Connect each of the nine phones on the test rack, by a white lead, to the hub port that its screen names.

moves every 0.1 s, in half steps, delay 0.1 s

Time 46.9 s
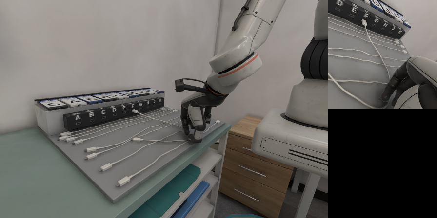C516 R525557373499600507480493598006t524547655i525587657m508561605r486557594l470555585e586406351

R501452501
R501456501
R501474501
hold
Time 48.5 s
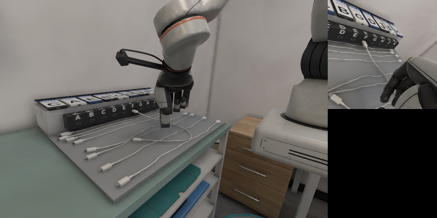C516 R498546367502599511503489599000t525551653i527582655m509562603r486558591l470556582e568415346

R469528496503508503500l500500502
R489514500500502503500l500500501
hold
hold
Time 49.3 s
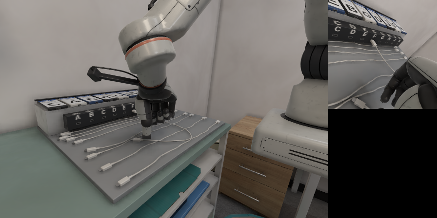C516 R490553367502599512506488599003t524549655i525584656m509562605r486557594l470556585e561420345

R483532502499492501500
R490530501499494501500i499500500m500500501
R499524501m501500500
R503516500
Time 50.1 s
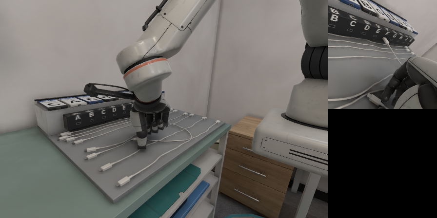C516 R487560367500599511502489599002t524550652i525585656m509562605r486557594l470556585e557423344

hold
Ri501495500
Rt501502502i500496501
Ri500496501
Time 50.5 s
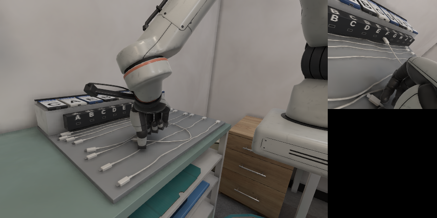C516 R487560366500599511502489599000t524551653i526582656m509562605r486557594l470556585e557423344

Rt501498501i500495500
R504516504t501498501i500495500
Ri501495500
Ri501495500
hold
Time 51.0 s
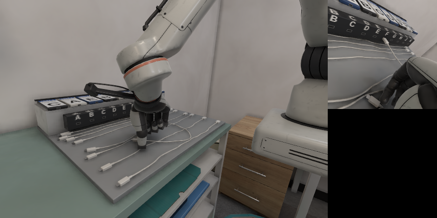C516 R487560367500599511502489599001t523548653i526579657m509561605r486557594l470556585e557423344

Ri500495500
Ri500495500
hold
hold
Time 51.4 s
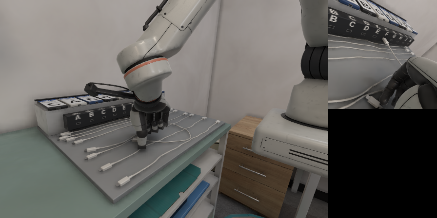C516 R487560367500599511502489599000t523548653i526578657m509561605r486557594l470556585e557423344

Ri500499500
Rt502507499i501493497m500500498r500500498l500500498
Rt503514495i503487492m500500495r500500496l501500496
Rt504519493i504482490r500500496
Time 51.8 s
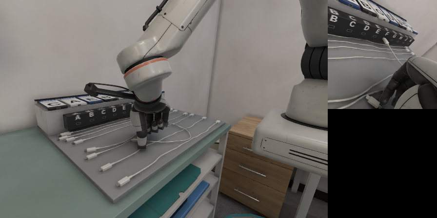C516 R487561366500599511501489599000t523552652i527573654m509561603r486557592l470556583e557423344

Rm500500495r500500496l501501496
Rt503513496i502490495m500500495r500500496l501501496
Rt502510498i501493497r500500496
Rt502508499i501495498m500500496r500501496l500501497
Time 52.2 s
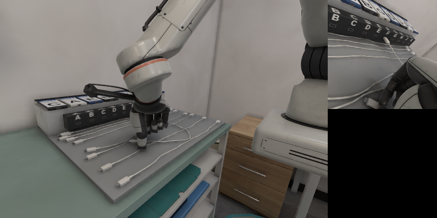C516 R487561366500599511501489599000t524553652i529571654m509562596r486557587l470557578e557423344

Rt501505500i499497499m500501497
Rt502502501i500500501m500501500r499502499
R504502507t501502501m500500503r499501502l500499502
R504492507
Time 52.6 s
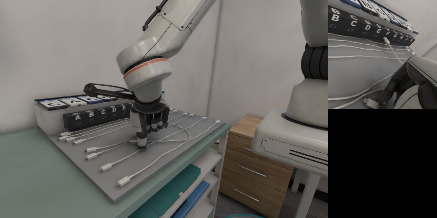C516 R487560366500599511501489599000t524552653i527572655m509562595r486558585l470557577e557423344

R504484504t501503500i500499500m500500504r500500503l501499503
R504474499t501503500
R506464497i500498500
R506464497
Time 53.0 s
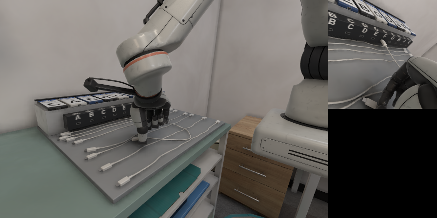C516 R487555367501599511502489599000t524554654i527572656m509562599r486558588l470556580e560420345

R506478497t500503499i500497499
R503492500t500504499
hold
Rt501505498i501496498
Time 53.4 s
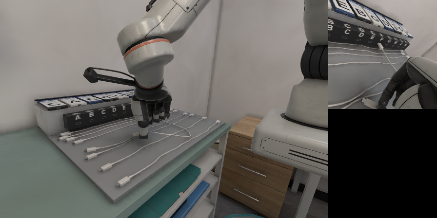C516 R488553366501599512501488599000t524554655i527572656m510562599r486558588l470556580e562419345

R504498502t501505498i501495498
R508498512500504500500t501506497i501494497m499500500
R515498527500508500500t501507497m499500499r500500499l500500499
R525496550499516501500i501493496
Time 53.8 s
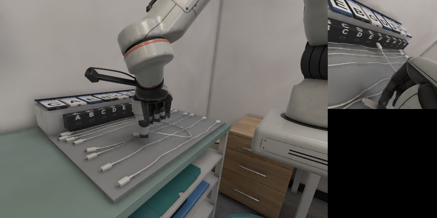C516 R489552369501599512504488599000t524554655i527572656m509562599r486558588l470556580e562419346

R533494570499522501500t501508497m500500498r500500498
R541494585499528501500t501509496i501492495l501501499
R546494594500530500500i502491495m500500498r500501498
R546494594501530501500t501510495m500500498r500501498l501501498
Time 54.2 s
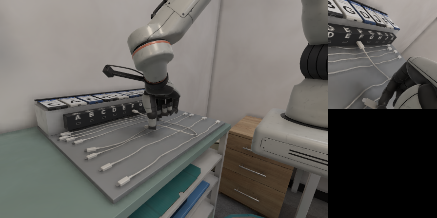C516 R497552386502600510524490597000t524554655i527572657m509562597r486558586l470557578e564416354

R548494592501532501500i502490494m500500498r500501498
R548494592501532501500t502512494
R546494594501532501500i502489493l500500499
R548496595500532500500t502513494m500501499r499500499
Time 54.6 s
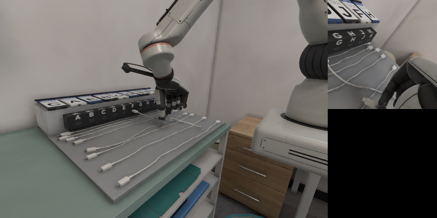C516 R508551407503600508546491588000t524554655i527572657m509562595r486559585l470558577e566415363

R546496594501530499500i503488492
R544494593503530500500t502514493i503487492m500501498r500501498
R535492590501528501500l501501499
R518490587503522500500t502515492i503486491
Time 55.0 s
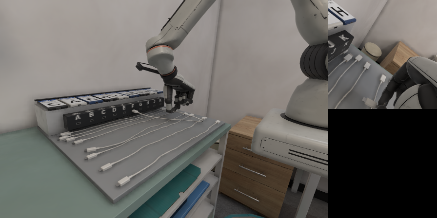C516 R517550427504600506565493576000t524554655i527572657m509563593r486560583l469558576e567415373

R497486582503516500500t502516492m500500499
R475480573503510500500i503485490r499500499l500500499
R458472567503506500500t502517491m500500499
R451466556503504500500i503484489m500500499
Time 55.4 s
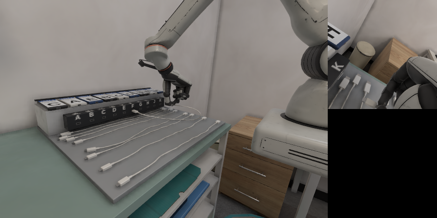C516 R513546443504600506572492569000t524555655i527572657m509563592r486560582l469558575e564420381

R450462552t502518490i503483488r500501499
R456468544501502501500
R463476537t503519490i504482488m500500498r500501498l500501499
R474486525
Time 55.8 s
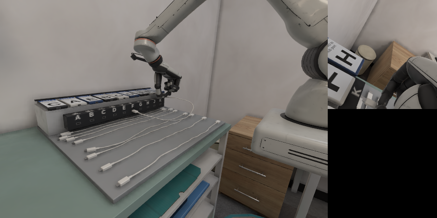C516 R503539453505600506573492568000t524555655i527572657m509563591r486560581l469559574e559425385

R485492514t503520489i504481487l500501499
R496498504
R500498503501500501500t502517491i503484490m500501498r500501498l501500499
Rt502512494i503488493m500501497l500500498
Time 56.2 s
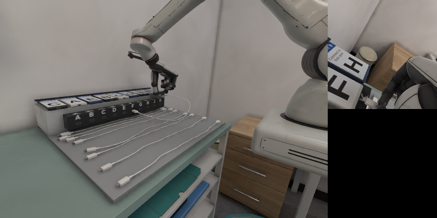C516 R501538455504600507573492568000t524555655i527572657m509564590r486561580l468560573e558426386

Rt502510495i502490494m500501498
R501498499
Rm500500501l501500500
R501498499501498504500
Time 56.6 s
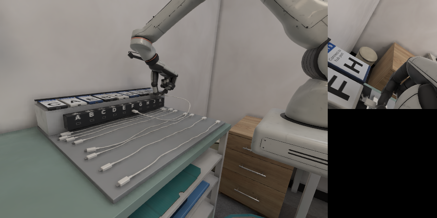C516 R501538455504600507573492568000t525554656i528572657m509565588r486561579l468560571e558426386

R503498500503494509500
R504496502504488516500
R501496501504486519500t501512494i501489493l501500501
R501496501504490516500t501513493i501488492
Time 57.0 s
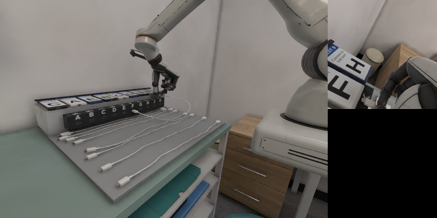C516 R500538456494599510568497573000t525554656i530571657m509564588r486561579l469560572e564421384

R503498500502494511500t501515492i500487491
Rt501516491i497487491
Rt504515492
Rt504511494i502490493
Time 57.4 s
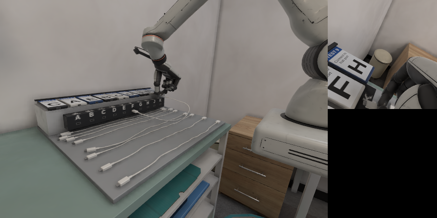C516 R500538456489599510566500575000t522555655i528571657m509564588r486561579l469560572e566419383

Rt503508496i501493495m500499501r500500501
Rt503506497i501494496m500499503r500499502l501499502
Rt503505498i501495497m500499505r500498504l501498503
R500498500499502499500m500499505r500498504l501498504
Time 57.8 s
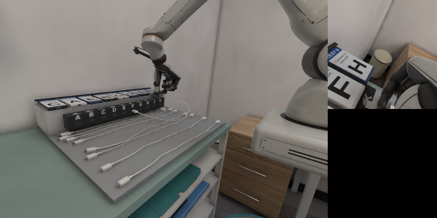C516 R500538456489599510566500575000t522555655i528571657m509563591r486560581l469559574e566419383

R500496500497506494500m500499505r500499504l501499504
R500496500496512490500
R500498500492516486500m499500503r500499502
R499498501489520483500l501499501
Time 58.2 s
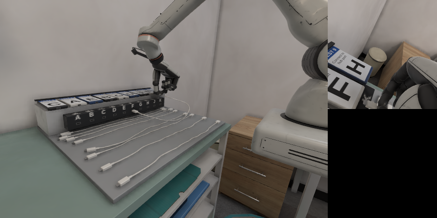C516 R500537455496600507572497569000t522555655i527571657m509562596r486559585l470557577e562423385

R499498501488522481500m500500502r500499502l501499501
R500500500488522484500m500500502l500499502
R500500500488520484500m500500502r500500502
R500498500491516487500m500500502
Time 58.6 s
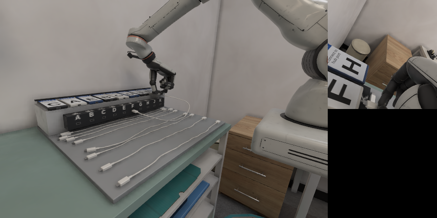C516 R500537455510599498582493557000t522555655i527571657m509562598r486558587l469556579e553433390

R500500500492512491500l501500501
hold
hold
hold
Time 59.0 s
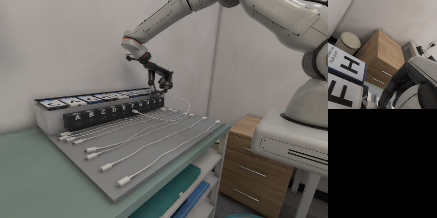C516 R500537455514599493585492553000t522555655i527571657m509562599r486558588l470556580e551437392

hold
R499498501506500495500m500500499r500500499l500501499
R493498501510500490500
R491498503509500492500
R496498504
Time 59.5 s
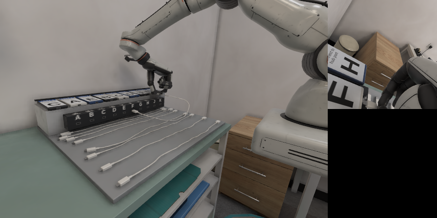C516 R499537455518598498584486552000t522555655i527571657m509562598r486558588l470557579e548441392

R497498506504498499500
R497498506506496500500
R494498505506494500500
R496498507
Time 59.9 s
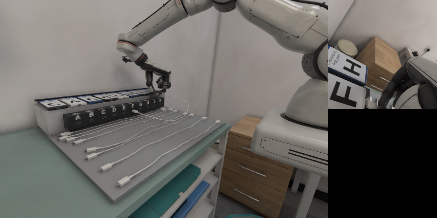C516 R498537456519598501583483553000t521555655i527572657m510562598r486558587l469557579e547441392

R493498510503498500500t504506497
R490496512t504507497i501493496
R490496512i502492495
R490496512t505508496
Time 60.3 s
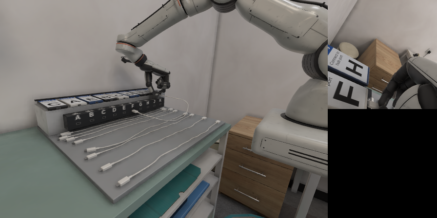C516 R497538457520598503582482554000t520556655i527573658m510562598r486558587l469557579e546442392

Ri502490494m499501499r499500499l501500499
hold
Rt505509495i502489493
hold
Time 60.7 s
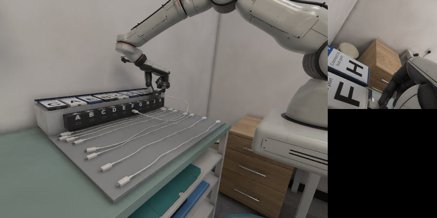C516 R497538457519598503582482554000t520556655i526573658m509563597r486558587l470557579e546443392

Rt506510494i503488492m500500499r500501498l500500499
R494496511
R495496510
R497496503t502507496i496491495m500500499
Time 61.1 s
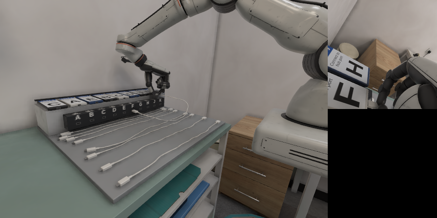C516 R498538457519598503583482553000t524556655i534572657m509563596r486559585l469557578e547442392

R500496497t501504498i494495498m500500501r500500501
R507498493m500500502r500499502l501500501
R516500488i498495497r500499503l501500502
R516498488i500495496m500499502
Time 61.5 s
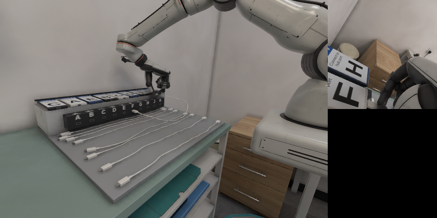C516 R498538457519598504582482554000t522555655i528571657m509562598r486558586l469557578e548440391

R515498489i500495497
Rr500500501
hold
Rr500500499
